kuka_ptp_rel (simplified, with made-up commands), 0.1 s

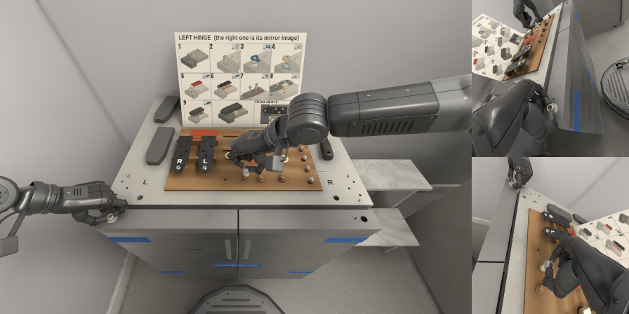R joints -63 145 64 116 86 -35 22, 437 -26 57, 1 -1 -100, 47 88 0, 3, tips 18 33 106, 18 59 108, 6 44 63, -10 41 57, -22 41 52. L joints 57 97 -70 125 110 -41 -45, 332 322 -12, 1 -3 -100, -51 86 -3, 4, tips 17 -33 106, 18 -59 108, 6 -45 63, -10 -43 56, -22 -42 51. Torso joints 223. Base. Head 0 43. Camera 129 2 466, 65 0 -76, 0 -100 0

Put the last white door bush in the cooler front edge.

R: PTP_REL {A1 2.22, A2 -3.68, A3 -2.24, A4 2.59, A5 0.93, A6 0.68, A7 -2.20}
R: GRIP(0.0)
R: SET_ring({ring_x 0.5, ring_y 1.2, ring_z -1.0})
L: PTP_REL {A1 0.02, A2 0.01, A3 0.03, A4 0.03, A5 -0.02, A6 -0.02, A7 0.05}
L: GRIP(6.6)
L: SET_thumb({thumb_x 0.0, thumb_y 1.1, thumb_z -0.1})
L: SET_index({index_x -0.1, index_y -1.2, index_z 0.3})
